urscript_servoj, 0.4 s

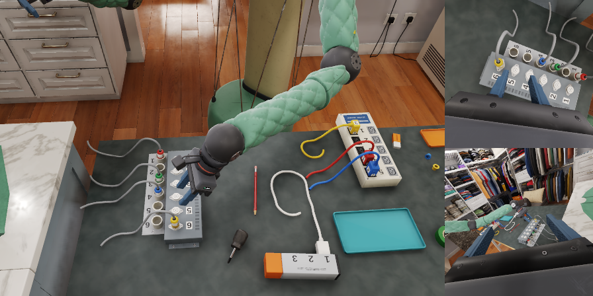R joints 38 18 -11 92 97 -75 137, 878 -108 422, 16 98 -11, 98 -17 -13, 110. L joints 40 34 -27 71 -121 71 -31, 976 398 105, 40 -34 -85, -64 -76 0, 42. Torso joints 742. Camera 1287 762 855, -51 -39 -77, -61 79 1
servoj([0.6666, 0.3094, -0.1963, 1.6058, 1.6922, -1.3123, 2.3873]) # right
rq_move(0) # right
servoj([0.6940, 0.5916, -0.4647, 1.2473, -2.1195, 1.2399, -0.5492]) # left
rq_move(157) # left
set_torso([0.742])

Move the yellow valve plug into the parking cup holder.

servoj([0.6663, 0.3094, -0.1960, 1.6070, 1.6929, -1.3125, 2.3876]) # right
servoj([0.7824, 0.5420, -0.4775, 1.0265, -2.0838, 1.1841, -0.6892]) # left
